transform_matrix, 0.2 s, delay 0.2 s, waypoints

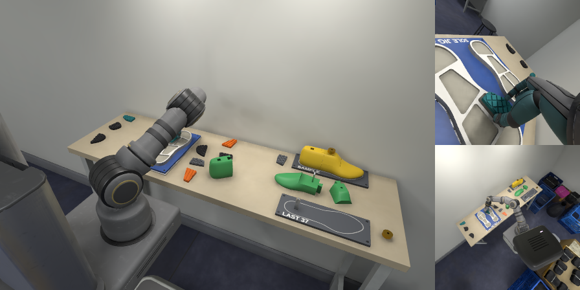R 532 164 50, 0 0 -100, -6 100 0, 21, tips 13 16 105, 13 60 105, 5 38 53. Base. Camera -260 -422 662, 75 35 -57, 43 -90 1
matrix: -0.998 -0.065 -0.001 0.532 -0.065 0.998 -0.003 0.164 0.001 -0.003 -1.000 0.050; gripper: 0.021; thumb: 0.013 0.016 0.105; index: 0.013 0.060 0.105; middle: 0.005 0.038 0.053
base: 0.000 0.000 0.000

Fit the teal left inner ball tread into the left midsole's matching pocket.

matrix: -0.998 -0.064 -0.006 0.530 -0.065 0.998 0.021 0.165 0.005 0.021 -1.000 0.038; gripper: 0.006; thumb: 0.013 0.026 0.102; index: 0.014 0.050 0.103
